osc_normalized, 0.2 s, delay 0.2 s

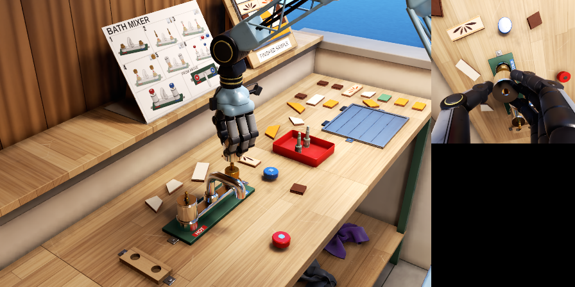R 758 -161 170, 0 0 -100, -93 36 0, 45, tips 0 -31 175, 30 22 176, 0 38 179, -30 22 176. Camera 111 793 820, 52 -70 -49, -81 -59 -2

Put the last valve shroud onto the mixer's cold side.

[0.003, 0.001, -0.048, -0.006, -0.009, 0.129, 0.61, 0.000, 0.000, 0.000, 0.000, 0.000, 0.000, 0.000, 0.000, 0.000, 0.000, 0.000, 0.000]
